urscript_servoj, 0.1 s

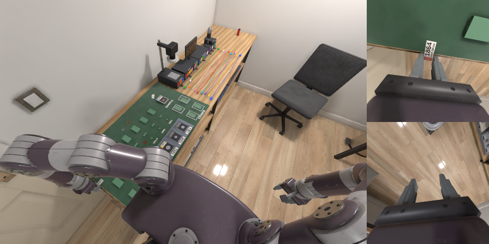R joints 27 27 47 98 3 8 -2, 334 -326 881, 1 0 -100, 46 89 1, 57. L joints 121 55 23 91 0 10 59, -133 516 821, 0 0 -100, -1 -100 0, 23. Torso joints 792. Base. Head 31 56. Camera 0 38 1656, 48 29 -83, 52 -85 0
servoj([0.4702, 0.4689, 0.8240, 1.7083, 0.0483, 0.1367, -0.0406]) # right
rq_move(101) # right
servoj([2.1039, 0.9684, 0.3970, 1.5877, -0.0009, 0.1818, 1.0291]) # left
rq_move(194) # left
set_torso([0.792])
set_base([0.000, 0.000, 0.0000])
set_head([0.5497, 0.9795])

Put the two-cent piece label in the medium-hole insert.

servoj([2.1035, 0.9694, 0.3955, 1.5858, -0.0016, 0.1853, 1.0302]) # left
rq_move(202) # left
